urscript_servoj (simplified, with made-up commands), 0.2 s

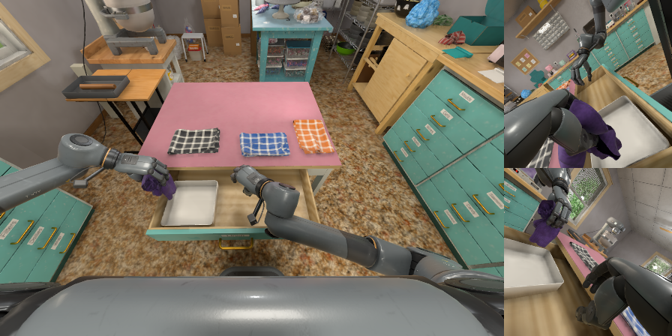R joints 13 40 -63 126 -12 -47 47, 430 40 160, 30 23 -93, 71 60 38, 35, tips 17 21 123, 26 73 125, 6 73 125, -15 73 121. L joints 8 89 -37 93 -37 63 75, 428 328 184, 1 -21 -98, -11 97 -21, 15, tips 18 -31 123, 25 -63 124, 6 -62 125, -14 -58 121. Torso joints 635. Base. Head 0 54. Camera 123 0 695, 58 0 -81, 0 -100 0
right: servoj([0.2224, 0.6962, -1.0966, 2.2060, -0.2048, -0.8227, 0.8286])
right: rq_move(161)
right: set_thumb([0.017, 0.021, 0.123])
right: set_index([0.026, 0.073, 0.125])
right: set_middle([0.006, 0.073, 0.125])
right: set_ring([-0.015, 0.073, 0.121])
left: servoj([0.1375, 1.5533, -0.6409, 1.6194, -0.6385, 1.0972, 1.3030])
left: rq_move(214)
left: set_thumb([0.018, -0.031, 0.123])
left: set_index([0.025, -0.063, 0.124])
left: set_middle([0.006, -0.062, 0.125])
left: set_ring([-0.014, -0.058, 0.121])
set_torso([0.635])
set_base([0.000, 0.000, 0.0000])
set_head([-0.0009, 0.9485])

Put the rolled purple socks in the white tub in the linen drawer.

right: servoj([0.3387, 0.7777, -1.0976, 2.2224, 0.0131, -0.7881, 0.7516])
right: rq_move(157)
right: set_index([0.026, 0.074, 0.125])
right: set_middle([0.006, 0.074, 0.125])
right: set_ring([-0.015, 0.074, 0.121])
left: servoj([0.1487, 1.5309, -0.6601, 1.6087, -0.6684, 1.1034, 1.2886])
left: rq_move(217)
left: set_thumb([0.017, -0.032, 0.123])
left: set_index([0.025, -0.062, 0.125])
left: set_middle([0.006, -0.063, 0.124])
set_base([0.000, 0.000, -0.0001])
set_head([-0.0009, 0.9456])
